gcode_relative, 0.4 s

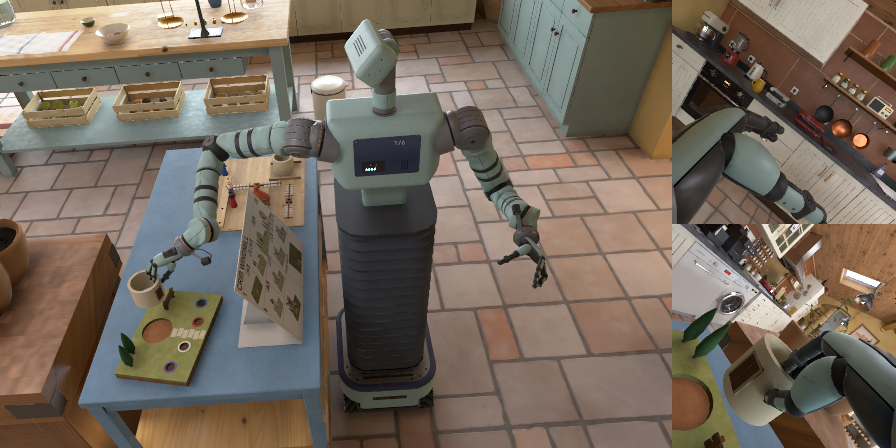R 256 -691 1017, 18 -42 -89, 36 -81 46, 6, tips 13 28 104, 18 46 105, 3 46 106. L 428 288 1145, 65 -76 -10, -76 -65 -2, 81, tips 13 10 103, 18 -89 104, 3 -89 105. Base. Camera 1261 -139 2134, -73 -1 -68, 4 100 -6

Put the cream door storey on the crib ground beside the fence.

T1 G91 G1 X43.4 Y1.7 Z-68.1 A-0.1 B0.2 C11.6 S0.0
T2 G91 G1 X0.8 Y-0.3 Z-0.2
